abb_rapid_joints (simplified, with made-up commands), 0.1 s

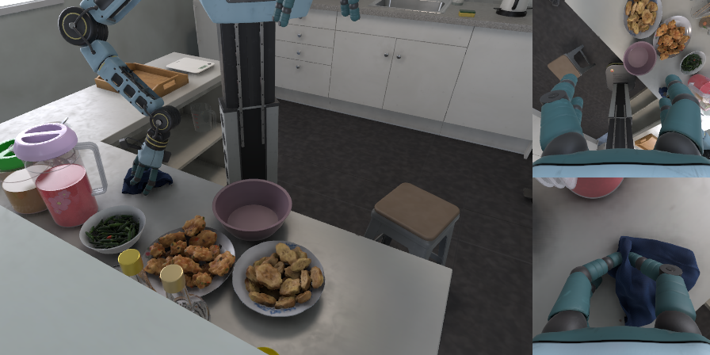R joints -13 61 -51 106 8 -75 -121, 207 -413 34, 3 -50 -87, -100 -5 0, 0, tips 19 -4 129, 19 12 129, -19 69 130, -19 -37 131. L joints 114 7 -95 67 -67 98 -30, 495 -5 535, 0 0 -100, 0 -100 0, 112, tips 19 66 131, 19 -66 131, -19 -66 131, -19 66 131. Torso joints 903. Camera 1120 -270 678, -77 21 -60, 27 96 -1
T_ROB_R: MoveAbsJ [-12.6,61.1,-51.2,106.2,8.5,-74.7,-121.4], v10, fine, tool0;
T_ROB_R: g_MoveTo 0.2;
T_ROB_R: Set_thumb [18.9,-4.3,128.5];
T_ROB_R: Set_index [18.6,12.2,128.6];
T_ROB_R: Set_middle [-18.6,68.8,129.9];
T_ROB_R: Set_ring [-18.6,-36.9,130.8];
T_ROB_L: MoveAbsJ [114.4,7.4,-94.7,67.1,-67.1,98.0,-29.6], v10, fine, tool0;
T_ROB_L: g_MoveTo 111.7;
T_ROB_L: Set_thumb [18.6,66.1,131.0];
T_ROB_L: Set_index [18.6,-66.1,131.0];
T_ROB_L: Set_middle [-18.6,-66.1,131.0];
T_ROB_L: Set_ring [-18.6,66.1,131.0];
Set_torso [903.3];

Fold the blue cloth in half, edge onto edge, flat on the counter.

T_ROB_R: MoveAbsJ [-12.6,61.2,-51.2,106.5,8.5,-74.9,-121.4], v20, fine, tool0;
T_ROB_R: g_MoveTo 0.0;
T_ROB_R: Set_thumb [18.9,-0.5,126.8];
T_ROB_R: Set_index [18.6,-0.6,124.6];
T_ROB_R: Set_middle [-18.6,68.0,129.9];
T_ROB_R: Set_ring [-18.6,-37.3,130.8];
